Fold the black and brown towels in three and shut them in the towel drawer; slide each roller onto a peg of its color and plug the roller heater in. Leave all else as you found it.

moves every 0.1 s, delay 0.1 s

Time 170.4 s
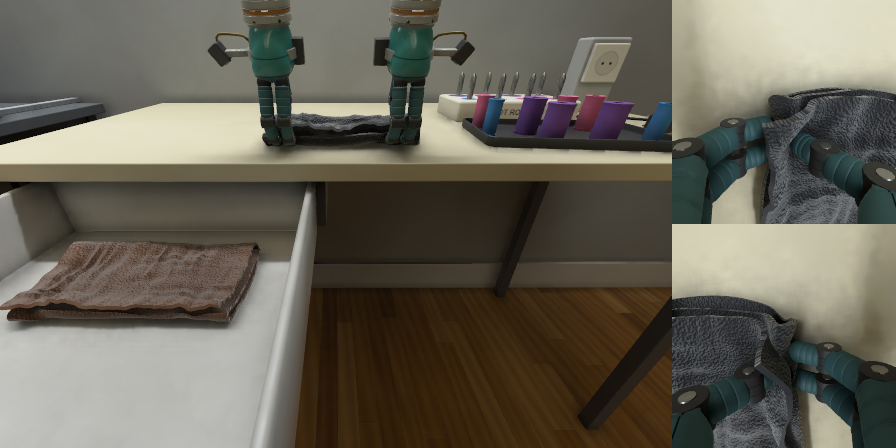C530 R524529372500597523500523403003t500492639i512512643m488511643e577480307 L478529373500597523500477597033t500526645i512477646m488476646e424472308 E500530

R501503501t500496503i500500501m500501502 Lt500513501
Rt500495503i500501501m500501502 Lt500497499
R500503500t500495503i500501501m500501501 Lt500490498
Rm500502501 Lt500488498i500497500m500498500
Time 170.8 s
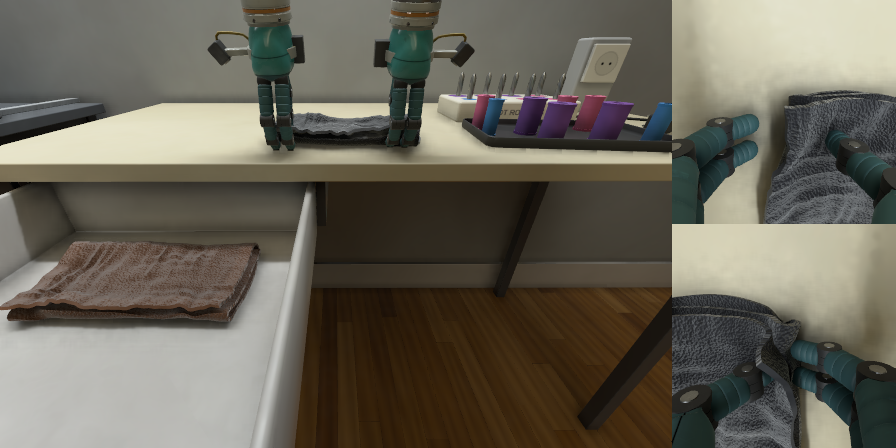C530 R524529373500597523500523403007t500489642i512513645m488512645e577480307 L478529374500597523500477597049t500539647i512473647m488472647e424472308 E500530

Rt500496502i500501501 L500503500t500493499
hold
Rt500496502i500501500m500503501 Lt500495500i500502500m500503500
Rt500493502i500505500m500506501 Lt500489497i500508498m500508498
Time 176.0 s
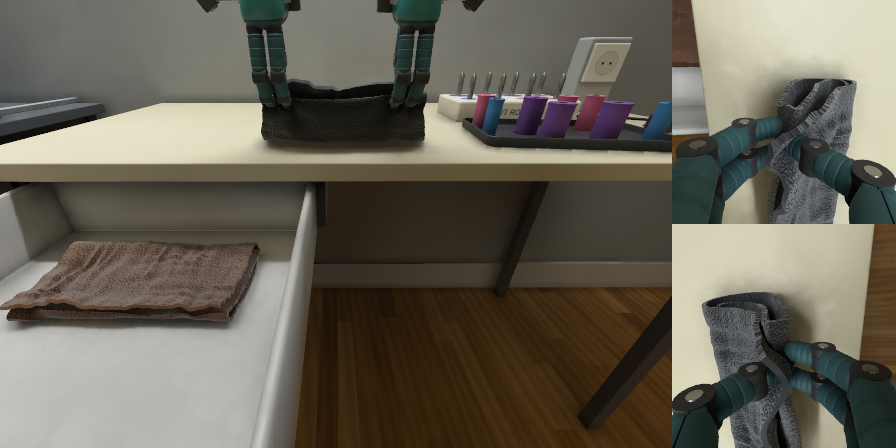C530 R524513368500598521500521402000t500492642i512508644m488508644e579473307 L478513368500598522500478598000t500507642i512491644m488492644e421464308 E500530

R500482487499500500500 L500483487498500500500
R500483486499500500500 L499483486
R500485484498500500500i500472484 L500484484499500501500
R500487483e507488499 L500487482498500501500
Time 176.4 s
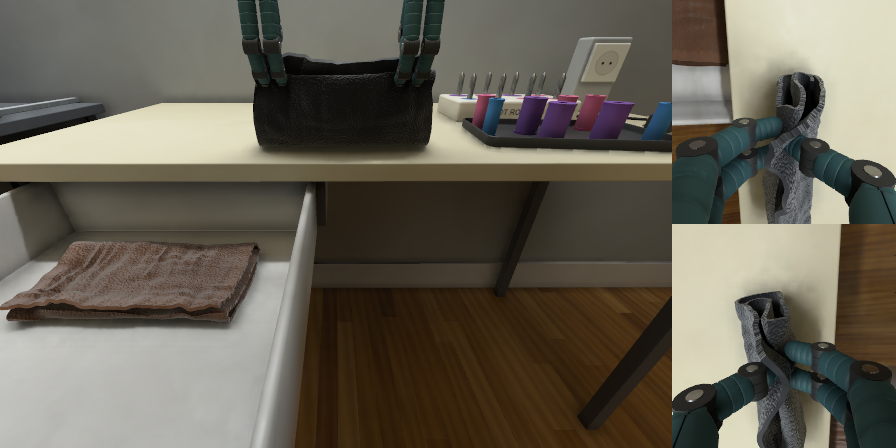C530 R524505361500598519500519402000t500492642i512508644m488508644e581470307 L478505362499598520500480598000t500507642i512491644m488492644e419460307 E500530

R500489481498500500500e511484497 L500490481498500500500
R500492480e511484497 L499492480498500500500
R499494479498500500500e511487496 L499494479498500500500
R500495479e509492497 L500495479
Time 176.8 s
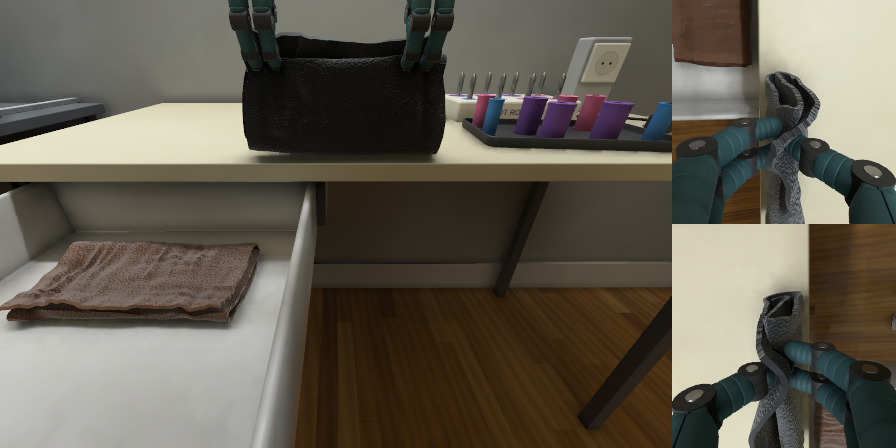C530 R524501353500599517500517401000t500492642i512508644m488508644e586464306 L477502353499599517500483599000t500507642i512491644m488492644e415459306 E500530

R500495479498501500500m500473484e508495497 L500495478498500500500
R500496478e507493497 L500496478
R500495478498500500500e508487496 L500495478498500500500
R500496479e508490496 L500496479
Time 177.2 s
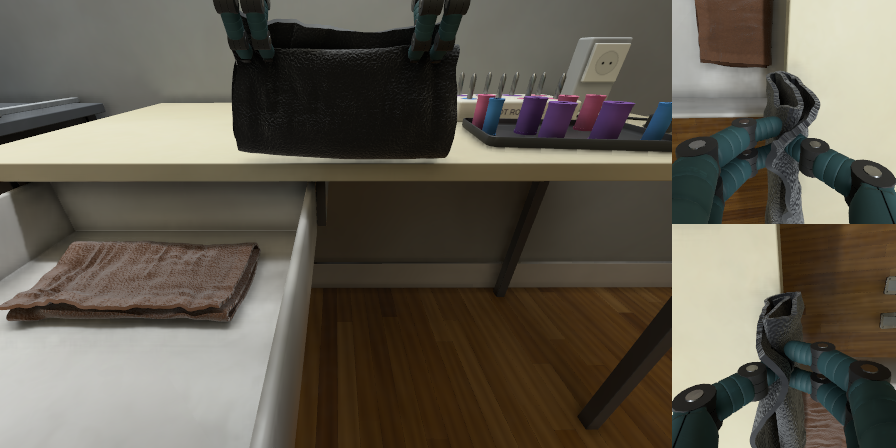C530 R524499343500599515500515401000t500492642i512508644m488508644e590460304 L478500343500599515500485599000t500507642i512491644m488492644e412458304 E500530

R500496483 L499497483
R500497488499500500500 L500497488499500500500
R500499494 L500499494
L500499499499500500500
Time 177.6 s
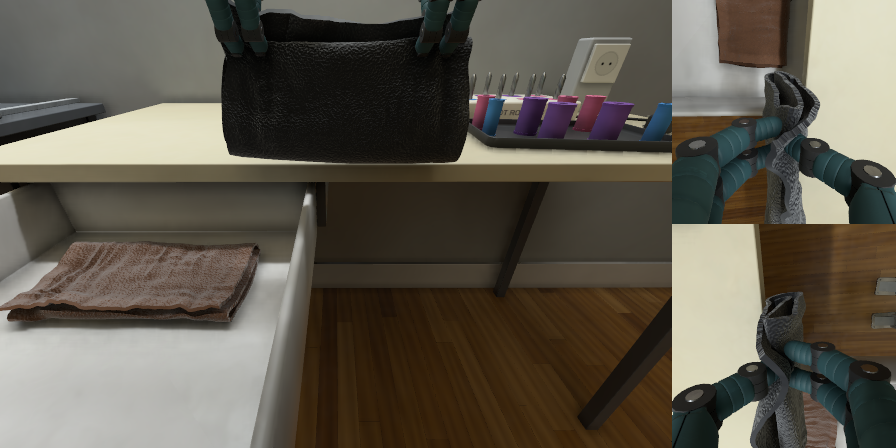C530 R524498337500599514500514401000t500492642i512508644m488508644e591459303 L478499338500599514500486599000t500507642i512491644m488492644e410457303 E500530

L500500500
hold
hold
hold
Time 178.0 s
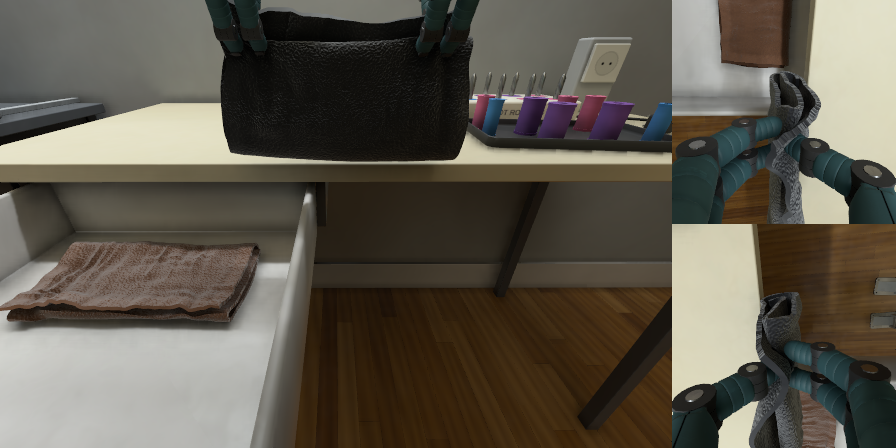C530 R524498337500599514500514401000t500492642i512508644m488508644e591459303 L478499337500599513500487599000t500507642i512491644m488492644e410457303 E500530

hold
hold
hold
hold
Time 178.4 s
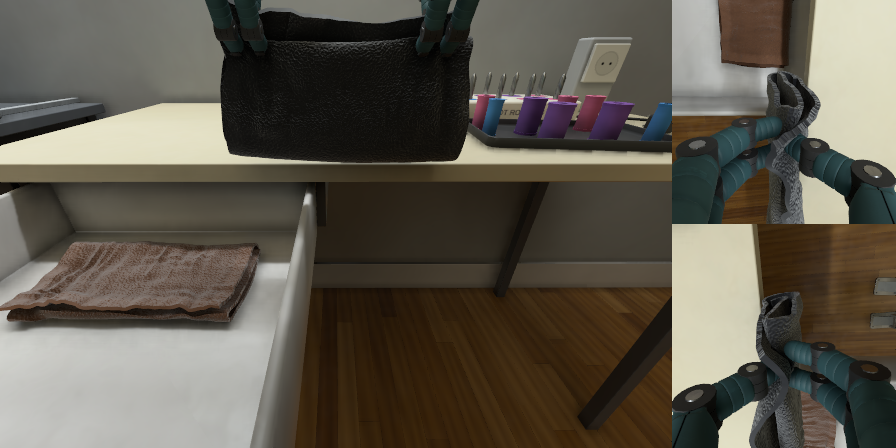C530 R524498337500599514500514401000t500492642i512508644m488508644e591459303 L478499337500599513500487599000t500507642i512491644m488492644e410457303 E500530

hold
hold
hold
hold
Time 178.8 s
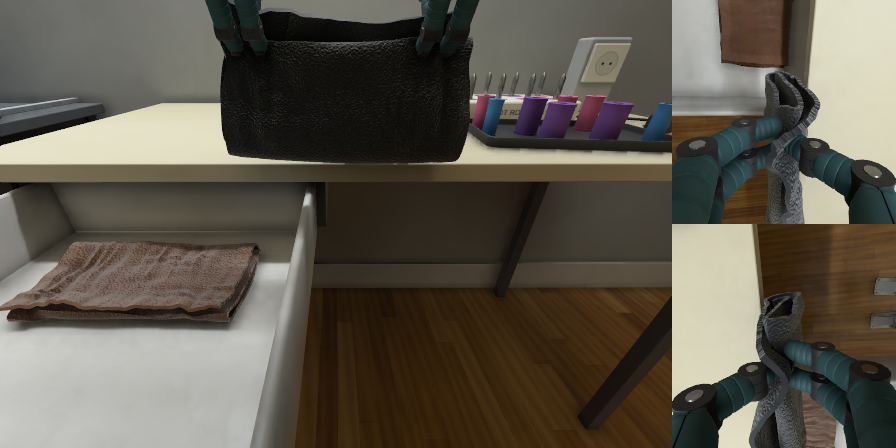C530 R524498337500599514500514401000t500492642i512508644m488508644e591459303 L478499337500599513500487599000t500507642i512491644m488492644e410457303 E500530

hold
hold
hold
hold
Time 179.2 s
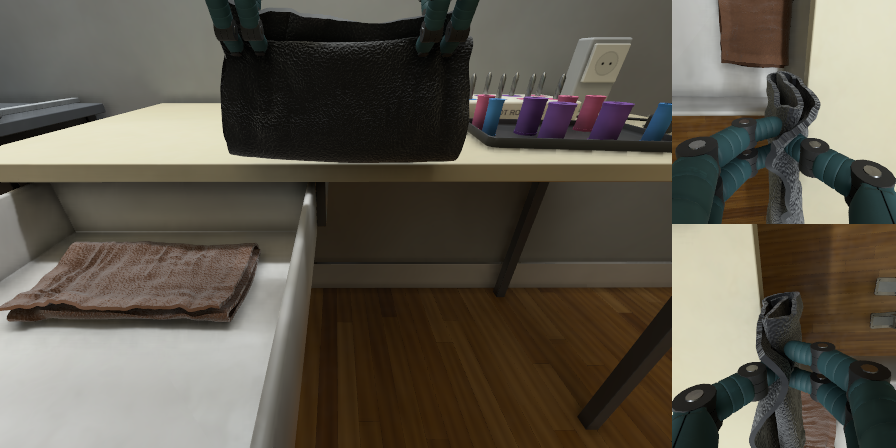C530 R524498337500599514500514401000t500492642i512508644m488508644e591459303 L478499337500599513500487599000t500507642i512491644m488492644e410457303 E500530

hold
B500502500
B500505500
B499509500
